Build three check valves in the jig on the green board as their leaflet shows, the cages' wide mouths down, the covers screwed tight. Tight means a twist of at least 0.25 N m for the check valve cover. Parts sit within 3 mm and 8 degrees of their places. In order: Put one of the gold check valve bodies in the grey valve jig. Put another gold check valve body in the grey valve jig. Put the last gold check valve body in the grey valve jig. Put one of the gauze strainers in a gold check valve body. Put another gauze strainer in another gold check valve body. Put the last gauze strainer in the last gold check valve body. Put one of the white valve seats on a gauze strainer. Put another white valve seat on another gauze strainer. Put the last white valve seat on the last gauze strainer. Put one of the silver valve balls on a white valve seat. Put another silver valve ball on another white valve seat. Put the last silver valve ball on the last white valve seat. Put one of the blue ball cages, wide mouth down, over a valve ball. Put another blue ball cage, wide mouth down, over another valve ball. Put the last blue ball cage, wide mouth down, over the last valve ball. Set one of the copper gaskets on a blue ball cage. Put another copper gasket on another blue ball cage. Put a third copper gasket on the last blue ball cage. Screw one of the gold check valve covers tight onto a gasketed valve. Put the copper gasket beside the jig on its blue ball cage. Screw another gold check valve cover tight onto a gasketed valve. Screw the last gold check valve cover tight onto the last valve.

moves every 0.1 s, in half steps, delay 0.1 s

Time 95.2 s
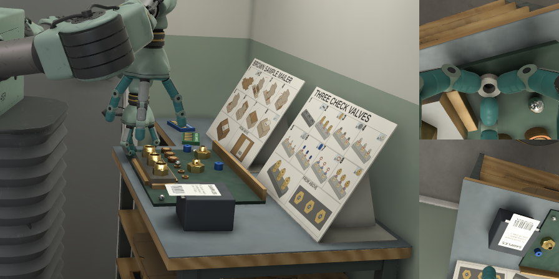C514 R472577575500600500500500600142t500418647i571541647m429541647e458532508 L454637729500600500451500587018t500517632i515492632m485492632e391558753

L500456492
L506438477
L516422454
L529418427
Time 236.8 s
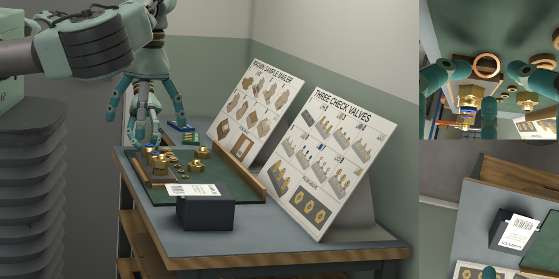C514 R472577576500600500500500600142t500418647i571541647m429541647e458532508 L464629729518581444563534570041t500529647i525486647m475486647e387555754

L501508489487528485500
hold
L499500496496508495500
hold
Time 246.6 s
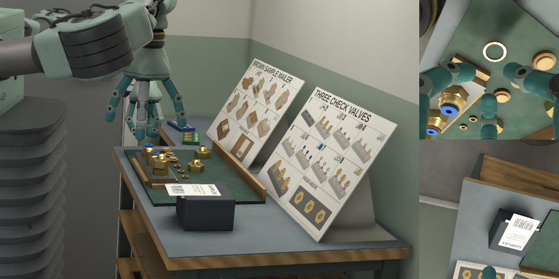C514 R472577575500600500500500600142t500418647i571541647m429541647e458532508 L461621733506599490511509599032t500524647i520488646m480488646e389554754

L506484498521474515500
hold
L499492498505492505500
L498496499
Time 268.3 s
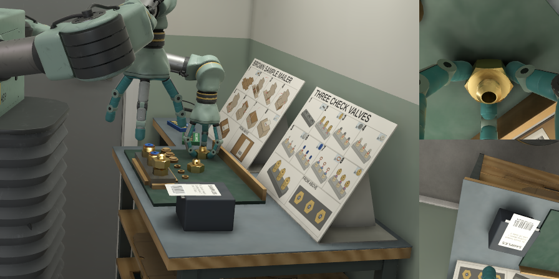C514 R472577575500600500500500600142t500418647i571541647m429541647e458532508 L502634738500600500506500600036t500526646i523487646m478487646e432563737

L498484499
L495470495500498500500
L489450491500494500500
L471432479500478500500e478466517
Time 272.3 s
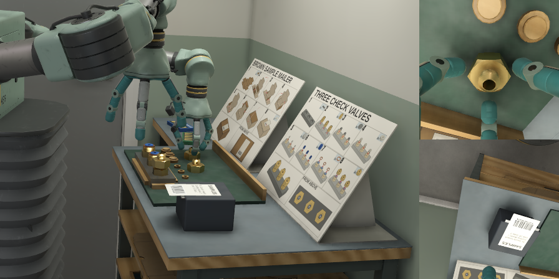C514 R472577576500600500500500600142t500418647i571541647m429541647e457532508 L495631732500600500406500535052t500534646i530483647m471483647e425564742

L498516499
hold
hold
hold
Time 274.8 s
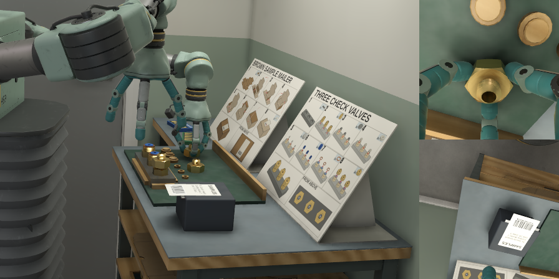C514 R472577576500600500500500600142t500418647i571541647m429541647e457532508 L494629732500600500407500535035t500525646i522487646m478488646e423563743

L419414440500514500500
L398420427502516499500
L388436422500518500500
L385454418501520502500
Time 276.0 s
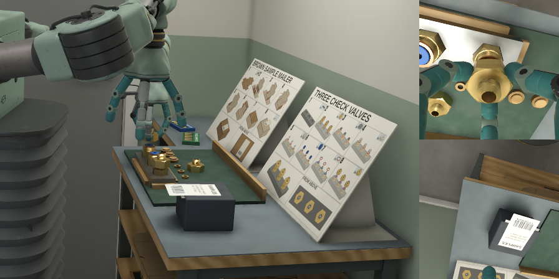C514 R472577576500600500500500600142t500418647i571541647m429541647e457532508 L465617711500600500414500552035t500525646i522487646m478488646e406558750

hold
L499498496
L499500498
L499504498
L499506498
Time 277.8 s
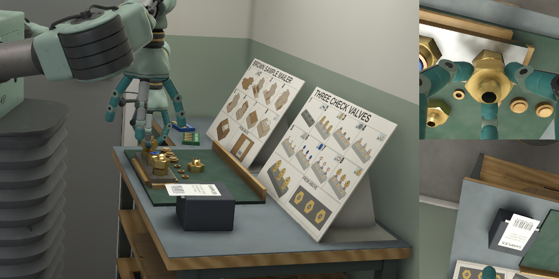C514 R472577575500600500500500600142t500418647i571541647m429541647e457532508 L465622711500600500416500555035t500525646i522487646m478488646e406559750

L498498499500636500500t500487494i482510491m518508492
L498498499500652500500
L498498499500656500500t500488495i483510492
L498498499500658500500m517508492
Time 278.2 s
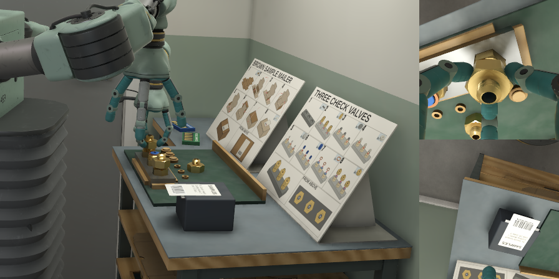C514 R472577575500600500500500600142t500418647i571541647m429541647e458532508 L465622711500600500476500597035t500526646i522487646m478488646e407558750

L498498499500658500500i484510492m517508493
L498498499500658500500e506488500
L498498499502660499500m517507493
L498498499502660499500
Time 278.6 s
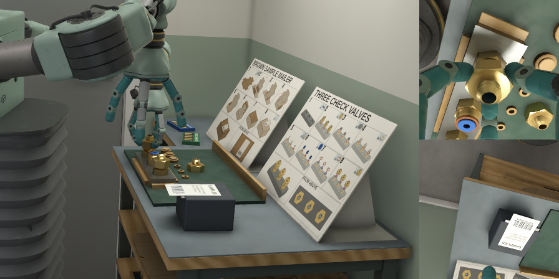C514 R472577575500600500500500600142t500418647i571541647m429541647e458532508 L465622711500600500556500583035t500526646i522487646m477487646e407556750

L498498499500660500500
L498498499500658500500
L498498499500658500500
L498498499500658500500
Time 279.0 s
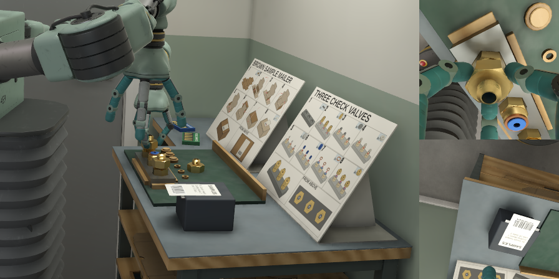C514 R472577575500600500500500600142t500418647i571541647m429541647e457532508 L465622711500600500599500512035t500526646i522487646m477487646e407555750

L498498499500660500500
L498498499500660500500
Re501500502 L498498499500660500500e506488498
L498498499500658500500
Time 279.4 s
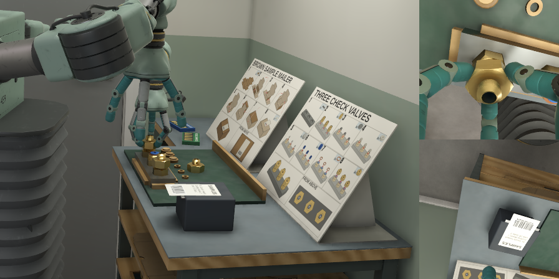C514 R472577575500600500500500600142t500418647i571541647m429541647e457532508 L465622711500600500574500433035t500526646i522487646m477487646e407555750

L498498501500658500500
L498498501500658500500
L500498500500660500500
L499498498500660500500
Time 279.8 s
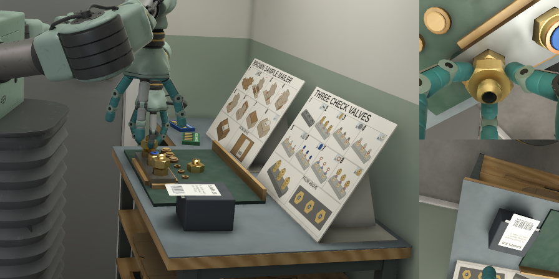C514 R472577575500600500500500600142t500418647i571541647m429541647e457532508 L465622711500600500499500400035t500526646i522487646m478487646e407553750

L499498498500660500500
L498498499500658500500
L498498499500658500500e505488496
L498498499500650500500
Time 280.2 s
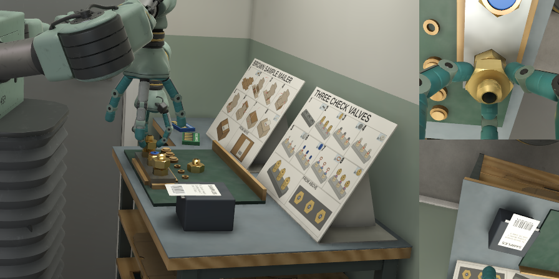C514 R472577575500600500500500600142t500418647i571541647m429541647e457532508 L465622711500600500424500435035t500526646i522487646m478487646e407552750

L499498498500612500500
L499498498500566500500
hold
hold
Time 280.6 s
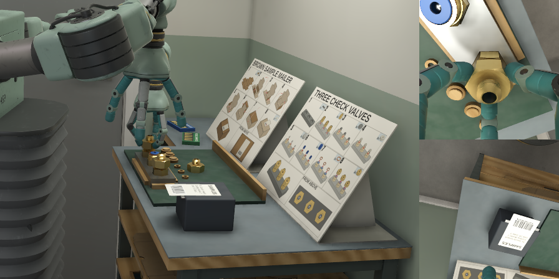C514 R472577575500600500500500600142t500418647i571541647m429541647e457532508 L465622711500600500403500478035t500526646i522487646m478487646e408551750

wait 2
Lt500491497i488507495m513506495
Lt500497499i496502499m504502499
Lt500501500i501500500m499500500
L498500499500494500500t500502500i502499500m498499500
L498500499500452500500t500503500i503498500m498498500
L498498499500404500500t500503500i503498500m497497500
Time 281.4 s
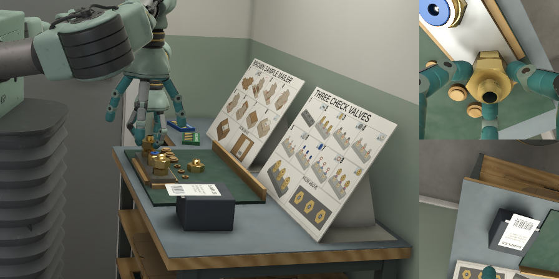C514 R472577575500600500500500600142t500418647i571541647m429541647e457532508 L465622711500600500403500477040t500528646i524486646m475487647e408551750

L496496499500364500500t500503500
L498496499500346500500i503498500m497498500
L498498499500340500500
L498498499500338500500
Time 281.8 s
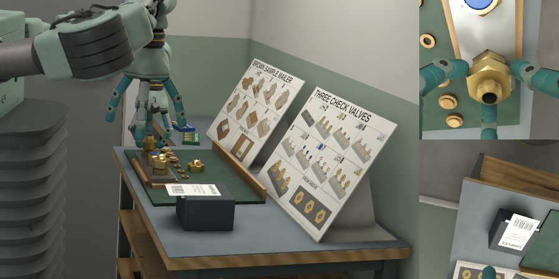C514 R472577575500600500500500600142t500418647i571541647m429541647e457532508 L465622711500600500439500421047t500532646i527484647m472484647e407553750

Re501500502 L498496499502338499500t500501500e504502499
L498496499502338499500
L498496499502338499500
L499496496499336498500
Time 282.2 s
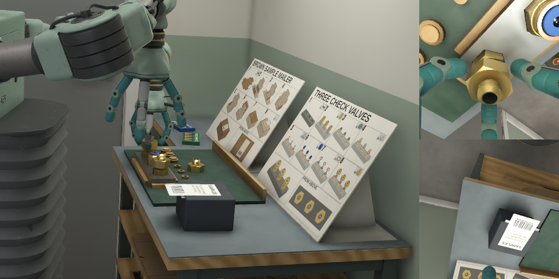C514 R472577576500600500500500600142t500418647i571541647m429541647e457532508 L465622711500600500521500402049t500533646i528484646m472484647e407553750

L498498499499336498500
L498498499499336498500
L498496499500338500500
L498496499500338500500
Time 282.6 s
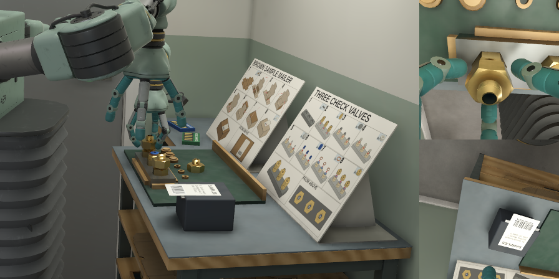C514 R472577575500600500500500600142t500418647i571541647m429541647e457532508 L465622711500600500588500453049t500533646i528484646m472484647e407555750

L499496496500338500500e510504497
L499498496500336500500
L499498496500336500500
L498496499500336500500
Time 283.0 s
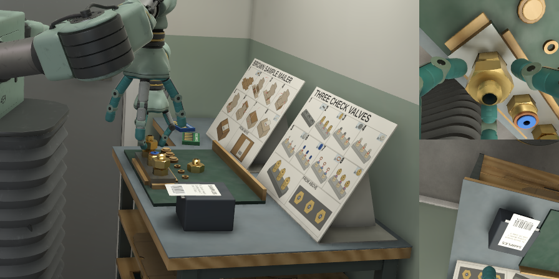C514 R472577575500600500500500600142t500418647i571541647m429541647e457532508 L465622711500600500593500537049t500533646i528484646m472484647e407556750

L498496499500338500500
L498496499500338500500
L498498499500338500500
L498498499500336500500e506504498
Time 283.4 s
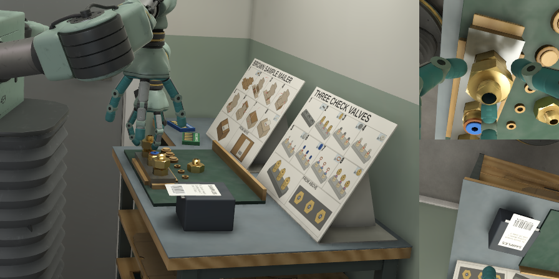C514 R472577575500600500500500600142t500418647i571541647m429541647e457532508 L465622711500600500531500595049t500533646i528484646m472484647e406558750

L498498499500336500500
L499496498500344500500
L499496498500386500500
L499496498500434500500
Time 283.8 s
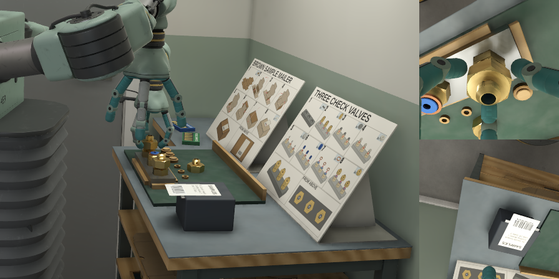C514 R472577575500600500500500600142t500418647i571541647m429541647e457532508 L465622711500600500448500586049t500533646i528484646m472484647e407558750

L498498499
hold
L498496499500498500500
hold
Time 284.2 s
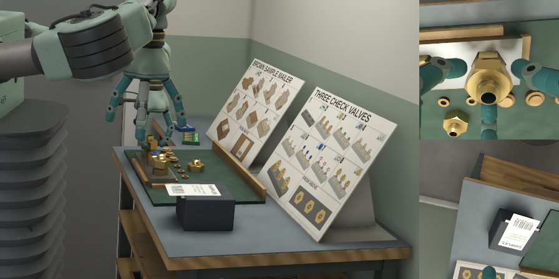C514 R472577576500600500500500600142t500418647i571541647m429541647e457532508 L465622711500600500433500574049t500533646i528484646m472484647e407558750

Lt500497500i497502500m504502500
Lt500496500i496502500
Lt500496500i496502500m504503500
Lt500496500i496502500m504503500
L497498497500510500500t500496500i496503500m504503500
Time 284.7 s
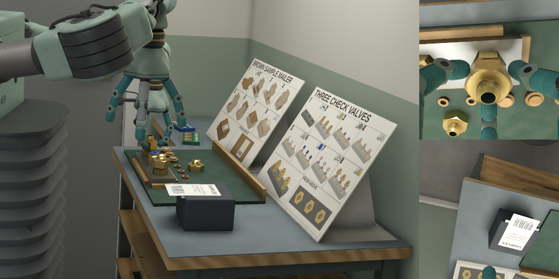C514 R472577575500600500500500600142t500418647i571541647m429541647e457532508 L465622711500600500433500574041t500529646i525485647m476486647e407558750

L497498497500548500500t500496500i500501500m505502500
L497498497500596500500t500499500i497502499m503501499
L498498499500634500500t500494498i491505496m510505496
L498498499500654500500t500491497i487508495m514507494
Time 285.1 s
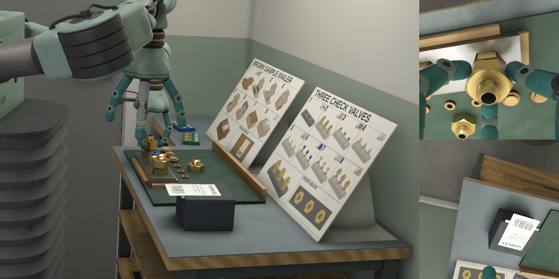C514 R472577576500600500500500600142t500418647i571541647m429541647e457532508 L465622711500600500456500590038t500527647i524486647m476487647e407558750

L498498499500660500500i488507495m513506494
L498496499500662500500t500491496i487508494m515507493
L498496499500662500500t500489496i486509494m517507493e504488501
L498496499500664500500t500488495i485510493m518508492
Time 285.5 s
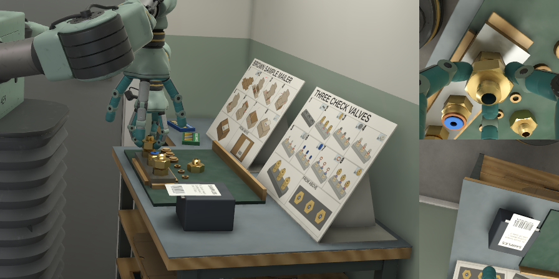C514 R472577575500600500500500600142t500418647i571541647m429541647e457532508 L465622711500600500538500593036t500526646i522486646m477488647e407557750

L498496499500664500500
L498496499500664500500
L498496499500662500500
L498496499500662500500
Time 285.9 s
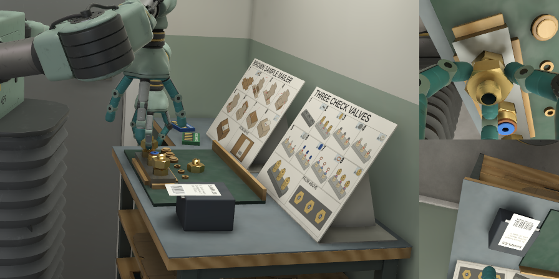C514 R472577575500600500500500600142t500418647i571541647m429541647e457532508 L465622711500600500595500530036t500526646i522487646m477488647e407556750

L498496499499662498500
L498496499499664498500e506490500
L498496499499664498500
L498496499500664500500
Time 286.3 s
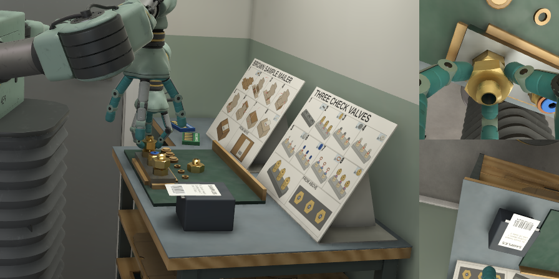C514 R472577575500600500500500600142t500418647i571541647m429541647e457532508 L465623711500600500585500447036t500526646i523487646m477488647e407555750

L498496499500664500500
L498496499500664500500
L498496499500664500500
Re501500502 L498496499500664500500e508488498
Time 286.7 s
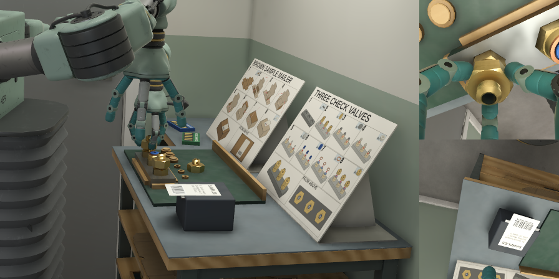C514 R472577575500600500500500600142t500418647i571541647m429541647e457532508 L465623711500600500513500401036t500526646i523487646m477488646e407554750

L498496499500662500500
L499496498500662500500
L499496498500662500500
L499496498500656500500
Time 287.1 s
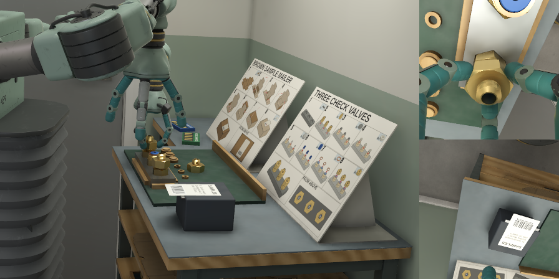C514 R472577576500600500499500600142t500418647i571541647m429541647e457532508 L465623711500600500433500426036t500526646i523487646m478488646e407552750

L498496499500616500500
hold
L498496499500528500500
hold
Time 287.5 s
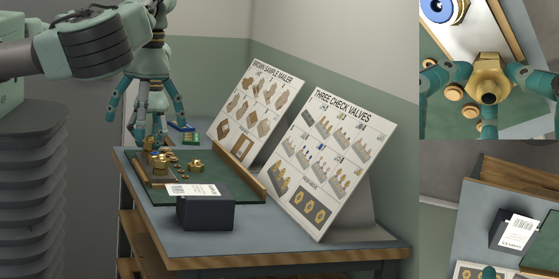C514 R472577576500600500500500600142t500418647i571541647m429541647e457532508 L465623711500600500403500477036t500526646i523487646m478488646e407552750

Li484508493
hold
Lt500491496i488506495m513506494
Lt500497499i496502499m505502499
Lt500501500i501500500m499500500
Lt500502500i502499500m498499500
L499496498500492500500t500503500i503499500m497498500
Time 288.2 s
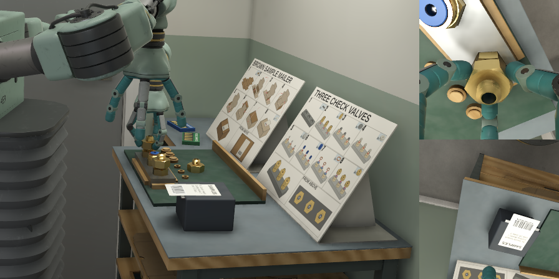C514 R472577575500600500500500600142t500418647i571541647m429541647e457532508 L465623711500600500402500479040t500528646i525486647m476487647e407552750

L499496498500452500500t500504500i503498500m497498500
L498498499500404500500t500504500i503498500m496497500
L498498499502366499500
L498496499502346499500e505502496
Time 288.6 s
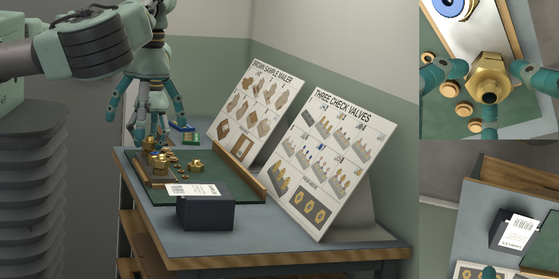C514 R472577575500600500500500600142t500418647i571541647m429541647e457532508 L465623711500600500417499444048t500532646i528484647m472484647e407552750

L498496499502340499500
L499496498499338498500t500501500
L499498498499338498500
L498498499499336498500
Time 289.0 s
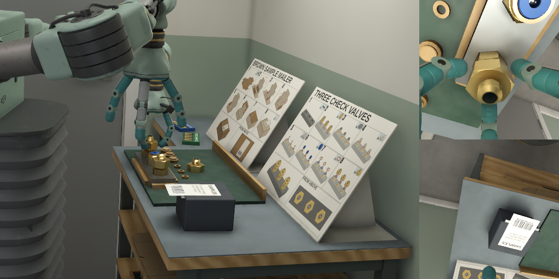C514 R472577575500600500500500600142t500418647i571541647m429541647e457532508 L465623711500600500488500401050t500533646i528484647m471484647e407553750

L498496499500336500500
L497496497500336500500
L497496497500338500500
L499498496500338500500e506502500
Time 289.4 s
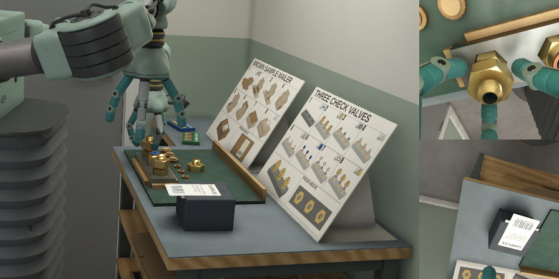C514 R472577576500600500500500600142t500418647i571541647m429541647e457532508 L465622711500600500569500427050t500533646i528484647m471484647e407555750

L498498499500338500500
L498498499500336500500
L498496499500336500500
L498496499500336500500
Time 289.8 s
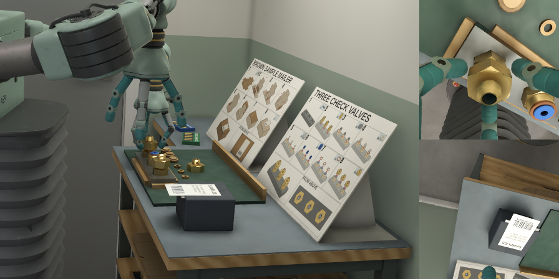C514 R472577575500600500500500600142t500418647i571541647m429541647e457532508 L465623711500600500600500506050t500533646i528484647m471484647e407555750

L498496499500338500500
L499496498500338500500
L499496498500338500500
L499498498500336500500
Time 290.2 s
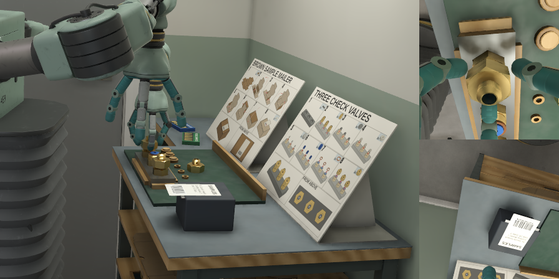C514 R472577575500600500500500600142t500418647i571541647m429541647e457532508 L465622711500600500560500580050t500533646i528484647m471484647e406557750

L498498499500336500500e506504498
L497498497500336500500
L497496497500338500500
L497496497500346500500
